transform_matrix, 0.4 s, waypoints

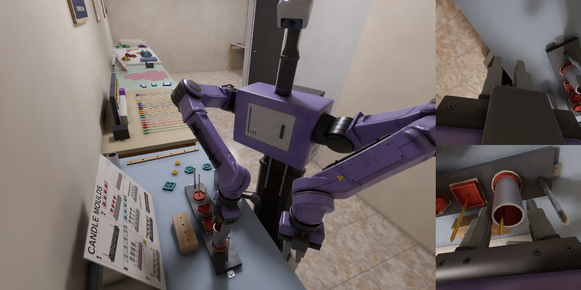R 460 52 110, 15 -8 -99, 48 88 0, 54. L 440 280 186, 0 0 -100, 39 -92 0, 22. Base. Camera 826 343 718, -65 -55 -52, -66 75 3
right matrix: -0.863 0.483 0.150 0.460 0.475 0.876 -0.085 0.052 -0.172 -0.002 -0.985 0.110; gripper: 0.054
left matrix: 0.922 0.387 -0.001 0.440 0.387 -0.922 -0.001 0.280 -0.001 0.001 -1.000 0.186; gripper: 0.022
base: 0.000 0.000 0.000

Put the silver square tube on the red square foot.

right matrix: -0.863 0.483 0.149 0.461 0.475 0.876 -0.083 0.039 -0.171 -0.001 -0.985 0.166
left matrix: 0.927 0.375 0.000 0.437 0.375 -0.927 -0.001 0.274 -0.001 0.001 -1.000 0.185; gripper: 0.025
base: 0.000 0.000 0.001
